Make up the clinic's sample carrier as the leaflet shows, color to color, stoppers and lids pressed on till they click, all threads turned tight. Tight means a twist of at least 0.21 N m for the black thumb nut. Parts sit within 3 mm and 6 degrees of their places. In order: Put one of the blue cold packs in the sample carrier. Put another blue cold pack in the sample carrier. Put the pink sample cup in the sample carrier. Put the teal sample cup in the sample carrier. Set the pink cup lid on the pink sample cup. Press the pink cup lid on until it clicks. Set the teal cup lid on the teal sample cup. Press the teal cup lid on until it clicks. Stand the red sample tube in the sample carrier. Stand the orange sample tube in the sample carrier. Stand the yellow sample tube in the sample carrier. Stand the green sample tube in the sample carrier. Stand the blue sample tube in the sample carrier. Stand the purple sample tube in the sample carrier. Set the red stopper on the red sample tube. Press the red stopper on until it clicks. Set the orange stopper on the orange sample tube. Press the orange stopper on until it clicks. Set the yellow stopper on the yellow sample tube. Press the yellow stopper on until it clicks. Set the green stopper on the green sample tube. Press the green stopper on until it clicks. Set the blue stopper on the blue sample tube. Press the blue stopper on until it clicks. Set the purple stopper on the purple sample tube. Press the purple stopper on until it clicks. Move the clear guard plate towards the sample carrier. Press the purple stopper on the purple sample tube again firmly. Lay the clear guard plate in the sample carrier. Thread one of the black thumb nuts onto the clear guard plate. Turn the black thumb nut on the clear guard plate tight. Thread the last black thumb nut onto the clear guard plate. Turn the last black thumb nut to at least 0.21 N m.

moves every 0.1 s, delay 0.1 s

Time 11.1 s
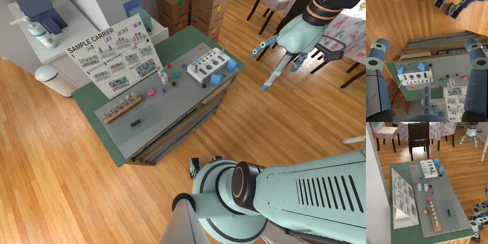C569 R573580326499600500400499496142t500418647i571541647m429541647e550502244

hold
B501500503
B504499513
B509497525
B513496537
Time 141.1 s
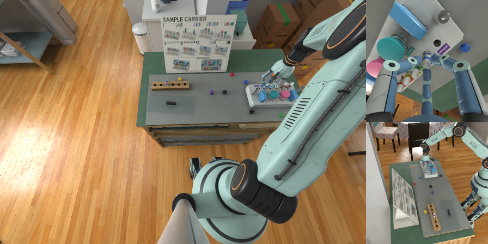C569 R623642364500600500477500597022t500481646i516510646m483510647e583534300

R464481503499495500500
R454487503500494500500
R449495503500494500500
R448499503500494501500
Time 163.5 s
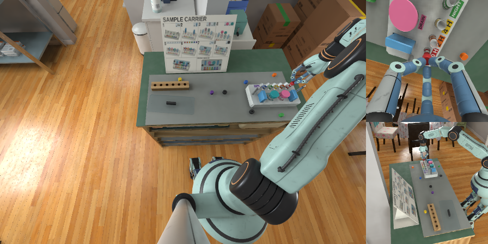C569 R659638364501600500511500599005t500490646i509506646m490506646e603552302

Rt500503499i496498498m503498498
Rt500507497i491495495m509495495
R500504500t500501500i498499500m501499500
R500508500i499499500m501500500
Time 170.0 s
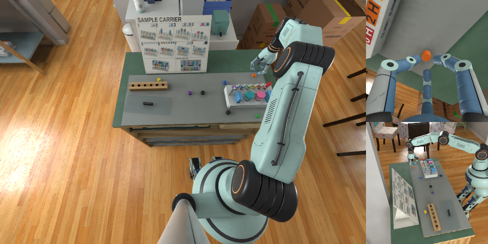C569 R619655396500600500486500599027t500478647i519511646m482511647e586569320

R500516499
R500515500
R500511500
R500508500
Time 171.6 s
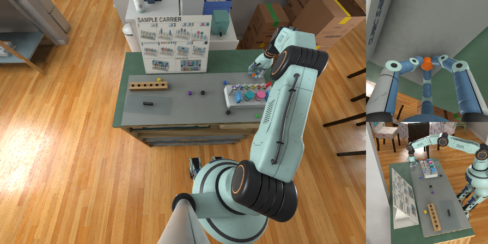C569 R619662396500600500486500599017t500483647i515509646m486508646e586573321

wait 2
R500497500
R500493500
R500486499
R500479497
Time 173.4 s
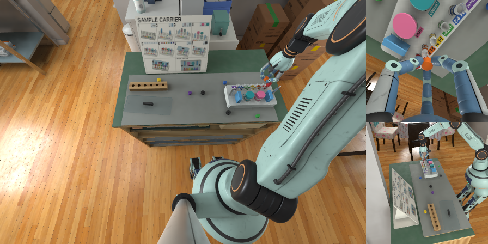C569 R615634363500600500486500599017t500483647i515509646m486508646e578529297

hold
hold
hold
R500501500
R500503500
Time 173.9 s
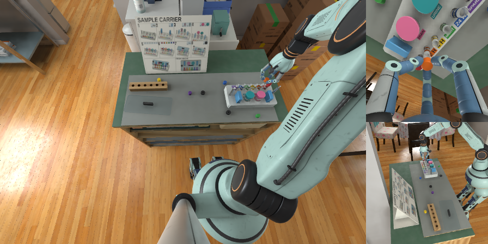C569 R615635363500600500486500599017t500483647i515509646m486508646e578529297

R500503500
R501503500
R501504500
R500504500
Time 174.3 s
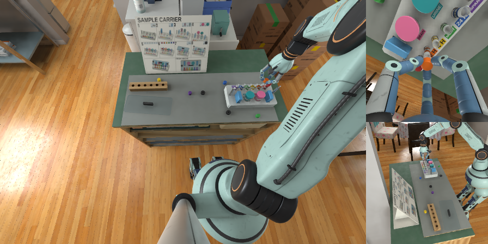C569 R615636363500600500486500599017t500483647i515509646m486508646e578530298

R500505500
R500505500
R500505500
R500505500
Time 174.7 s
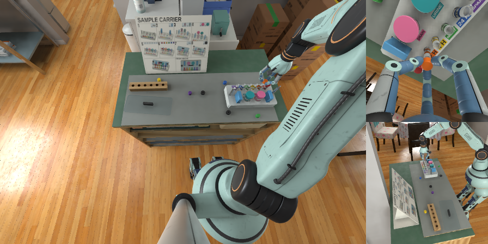C569 R615638363500600500486500599017t500483647i515509646m486508646e579531299

R500505500
R500505500m507494497
R500504500
R500504500
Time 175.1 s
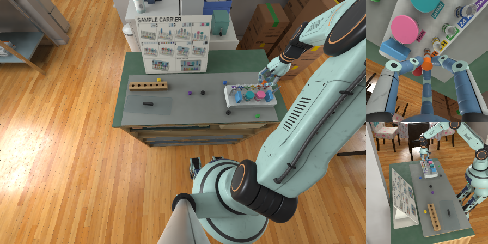C569 R615640363500600500486500599017t500483647i514509646m485508647e579532299

R500505500t500505498i496497498m506496497
R500505500
R500505500
R500504500
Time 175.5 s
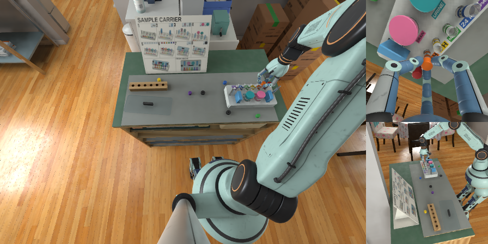C569 R615643363500600500486500599018t500483647i515509646m485508647e579532300

R500503500
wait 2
Rt500504498i496497498m505497498
Rt500501499i499499499m502499499
Rt500499500i501501500m499501500
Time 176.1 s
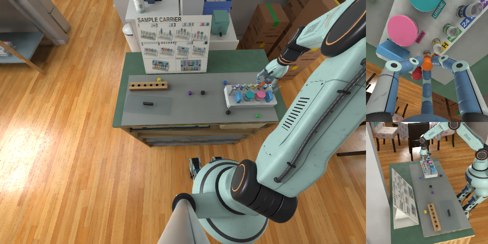C569 R615643363500600500486500599018t500483647i515509646m485508647e580533300

Rt500497500i503502500m497502500
Rt500495500i504502500m496502500
Rt500496500
Ri501501500m497501500
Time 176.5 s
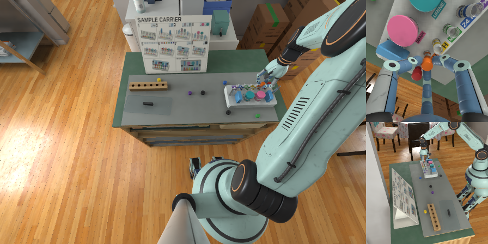C569 R615643363500600500486500599025t500479647i518511646m482510647e580533300

hold
Ri500500501
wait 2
R500493500501499500500
R500487500t500501499i498499499m502500499
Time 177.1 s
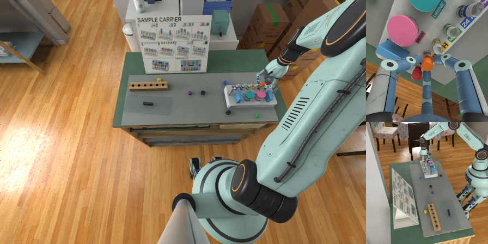C569 R615643363500600500486500599029t500478647i519511647m480511647e579532300

R499488500t500505498i494496497m506497497
R499492500t500501500i499499500m501500500
Rt500504499i494496498m506496498
R500499500t500509496i488493494m511493494
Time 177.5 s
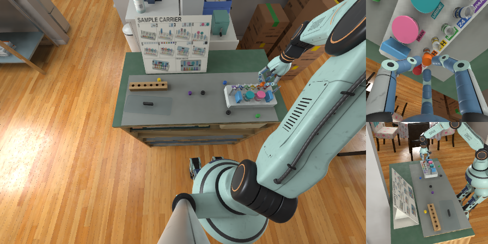C569 R615638363500600501485499599022t500480646i516509646m483510646e579530298

Rt500503501i498499501m502499501
Rt500501502i500500502m500500502
Rt500499503i502501504m497502504
Rt500503501i498499502m501499502
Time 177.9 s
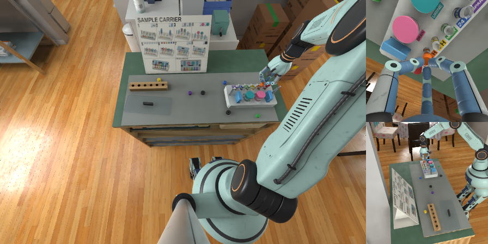C569 R615638363500600501485500599013t500484646i512507646m487507646e579530298

Rt500505500i497498500m503498500
Rt500505500m504498500
Rt500507497i491495495m509495495
Rt500501500i499500500m502499500
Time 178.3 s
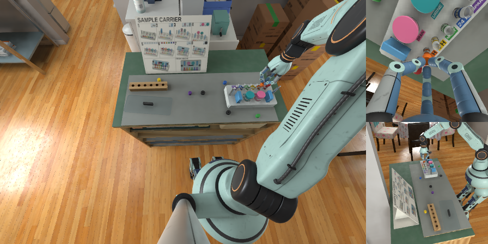C569 R615638363500600500485500599006t500489647i509505646m490506646e579530298

R500501500
R500504500
R500508500
R500511500
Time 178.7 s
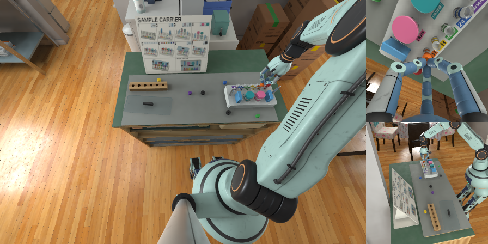C569 R615639363500600501485500599003t500490647i508505646m491505646e579531299

R500513500
R500513500
R500513499499500501500t500501500m500502502
Rt500503498i498500499m503500499
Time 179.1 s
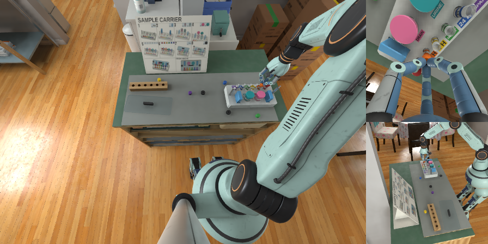C569 R615640364501600501485499599003t500489647i508504645m491504645e579531300

Rt500507496i493497496m507497496
R500511500t500511494i488494493m512494493
R500506500t500513493i485492491m515491491
R500500500t500515492i483490489m517490489
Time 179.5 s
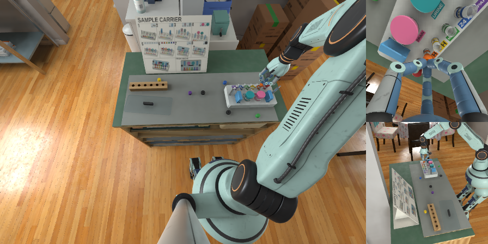C569 R615640363500600501485499599000t500492645i506503643m494504643e579531300

R500492501t500508495i490494493m510494493
R496485501t500495500i503502500m497502500
R478488503500496500500t500486502i512508503m488507503
R458496506500493500500t500487502i513508503m487508503
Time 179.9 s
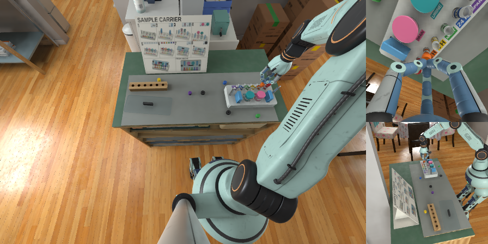C569 R613636363500600500485500599001t500490645i507503644m493503644e576529298

R448499508500491500500t500490502
R447500508500491500500
R448500508500491500500
R449500508500491501500
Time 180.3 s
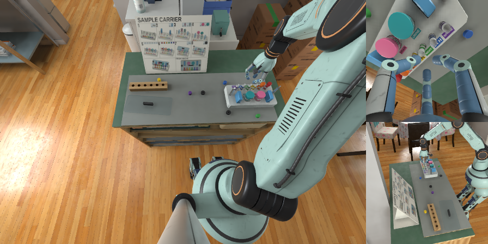C569 R591636367500600500472500596027t500478647i519511647m481511647e566526298

R448500508500491501500
R449500507500492501500
R449500507500492500500
R448500508500491500500
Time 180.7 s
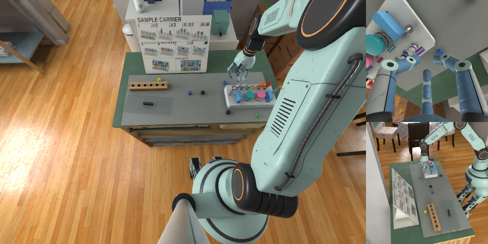C569 R568636370500600500459500591028t500478647i519511647m481511647e557525298

R449500508500491501500
R449500508500491501500
R449500508500491501500
R449501508500491501500
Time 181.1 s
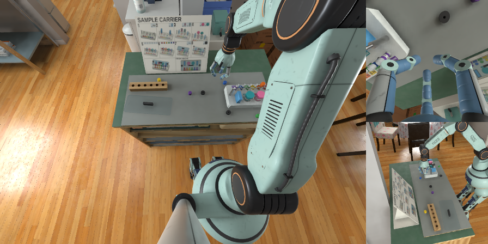C569 R545636373500600500447500585028t500478647i519511647m481511647e548527301

R449501508500492500500
R448500508500492500500
R448500507500491501500
R449500507501491501500
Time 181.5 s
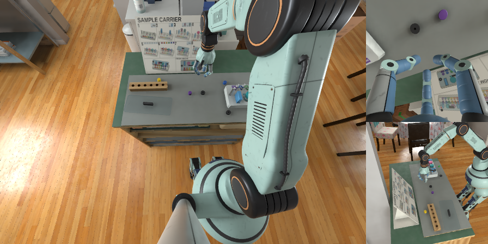C569 R522636377500600500436501577028t500478647i519511647m481511647e538532304

R449501508501491501500
R448500508500491501500
R448501508500492500500
R448503508500492500500
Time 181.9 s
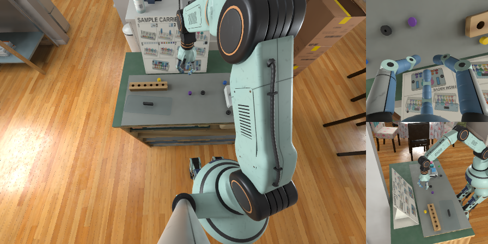C569 R499636380500600500426500567028t500478647i519511647m481511647e527540307

R450506508500491501500
R450508508500491501500
R450512507501491501500
R452518507501491500500
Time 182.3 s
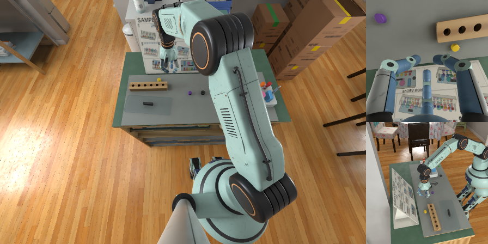C569 R476639384500600500418500557028t500478647i519511647m481511647e514554311

R461524506500492500500
R471528504500493501500
R483526503501495501500
R493521502501496501500
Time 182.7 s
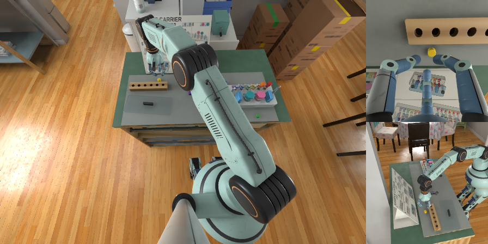C569 R461649386500600499412500547028t500478647i519511647m481511647e506571314

R498511501
R500503500
hold
R500500500
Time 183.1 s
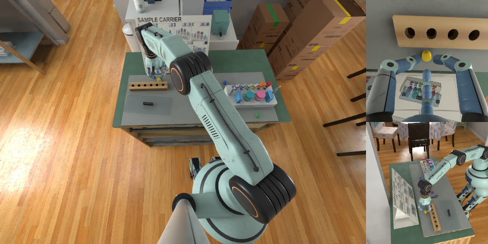C569 R459654386499600500410499545028t500478647i519511647m481511647e506573314

R500501501
R500507500
R501513500500501499500
R501516500
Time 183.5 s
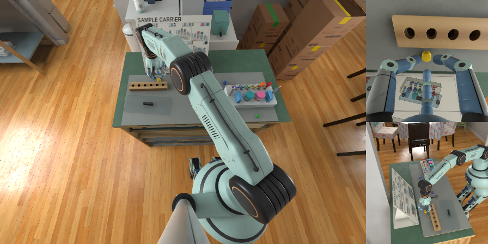C569 R460656386499600500411499545028t500478647i519511647m481511647e505575315

R500515500
R500511500
R500508500
R500505500
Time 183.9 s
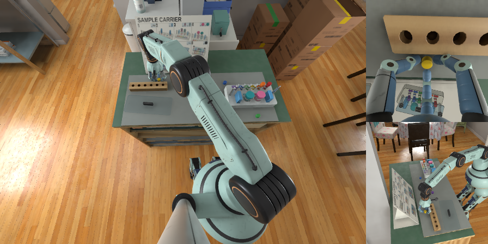C569 R460661386500600500411500545028t500478647i519511647m481511647e505578315

hold
hold
Rt500506500i497497500m505498500
hold
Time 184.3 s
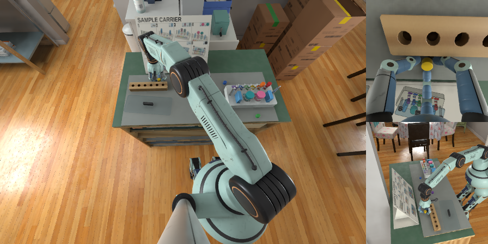C569 R460662386500600500411500546026t500479647i518511646m482511647e505578315

Rt500506500i497497500m505497500
Rt500506500i496497500m505497500
Rt500503498i497498498m503498498
Rt500506496i493496496m507495495
Rt500507496i491495495m509494495
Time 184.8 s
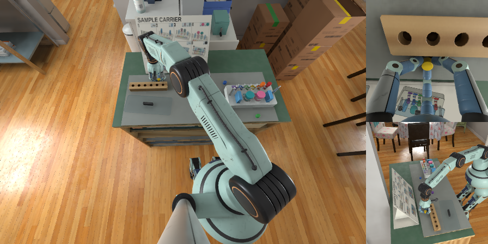C569 R460662386500600500411500545019t500483647i516509647m485509647e505578315

Ri492495496
Rm508495496
hold
hold
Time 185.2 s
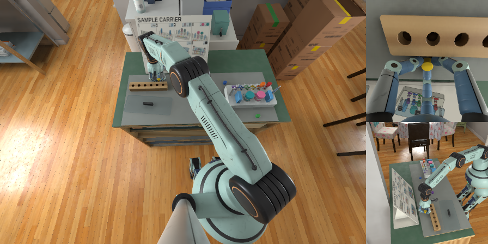C569 R460662386500600500411500545018t500484647i515509646m485509647e505578315

R500497500
R500492500
R501485499500502500500
R505477499500504500500
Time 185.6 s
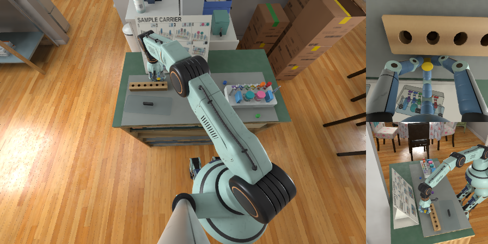C569 R460660386500600500411500546018t500484647i515509646m485509646e505575315

R515467498500506500500
R527462496499508500500
R537465494499509500500
R543473493500509500500
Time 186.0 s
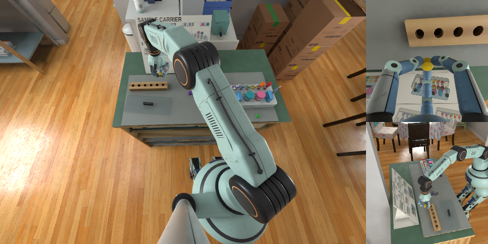C569 R468645385500600500416500555018t500484647i515509646m485509646e513558312

R548479492500509500500
R549485492499509500500
R551488492499509499500
R551491492499509499500
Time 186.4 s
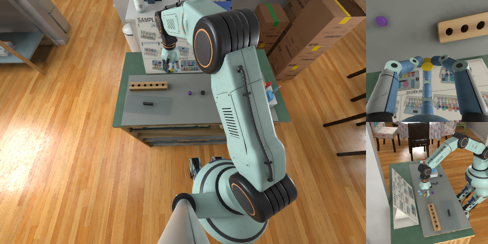C569 R489637381499600500425499566018t500484647i515509646m485509646e525541308

R551494492500509500500
R552496492500509500500
R552497491499509499500
R552498492499509499500
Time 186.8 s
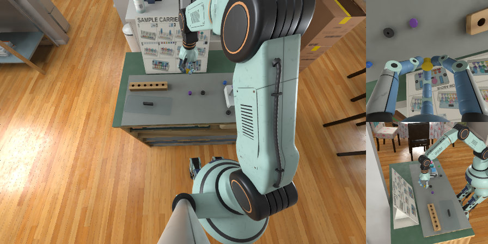C569 R512635378499600500435499576018t500484647i515509646m485509646e536532303

R552499492500509499500
R552500492500509499500
R551500491499509500500
R551500492500509500500
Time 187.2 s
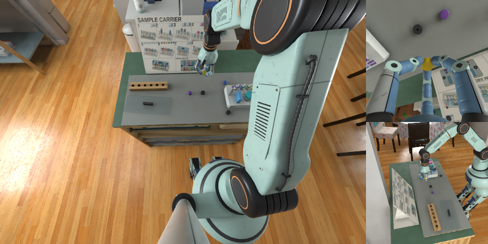C569 R535634374500600500446500584018t500484647i515509646m485509646e546527300

R552500492500509499500
R551500492500509499500
R551500492500509499500
R552500491499509500500
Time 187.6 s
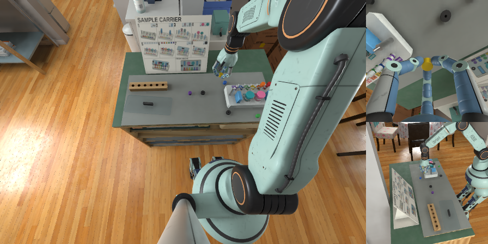C569 R558635370500600501458499591018t500484647i515509646m485509646e555524297

R552500491499509500500
R552500492500509499500i492497496
R552500492500509499500
R551500492500509499500
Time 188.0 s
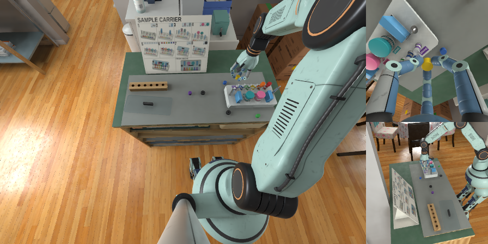C569 R582634367499600500471500596018t500484647i515509646m485509646e565525296

R547500492500508499500
R542500493500508499500
R532500495500506500500
R522500497500504500500
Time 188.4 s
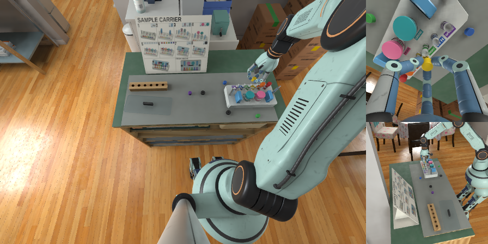C569 R601634363500600500483500599018t500484647i514509646m485509646e572526296

R512500498
hold
R500500500500500499500
Ri493495497m509496496
